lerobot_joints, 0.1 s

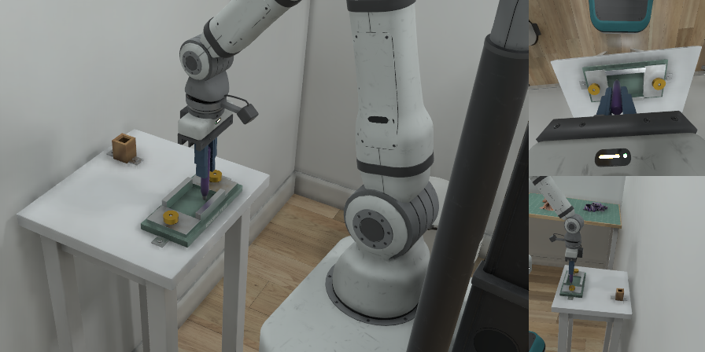R joints 3 8 131 0 41 -9, 427 -21 89, 1 0 -100, -10 99 0, 15. Torso joints 404. Base. Camera -211 815 803, 43 -70 -57, -83 -55 5
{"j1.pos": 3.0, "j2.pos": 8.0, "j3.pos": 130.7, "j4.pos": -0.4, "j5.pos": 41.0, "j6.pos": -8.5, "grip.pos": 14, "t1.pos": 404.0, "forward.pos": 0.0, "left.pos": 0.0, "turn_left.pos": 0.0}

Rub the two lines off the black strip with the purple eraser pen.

{"j1.pos": -5.2, "j2.pos": 7.6, "j3.pos": 131.7, "j4.pos": 0.0, "j5.pos": 40.6, "j6.pos": -0.7, "grip.pos": 0, "t1.pos": 403.8, "forward.pos": 0.1, "left.pos": 0.0, "turn_left.pos": 0.0}
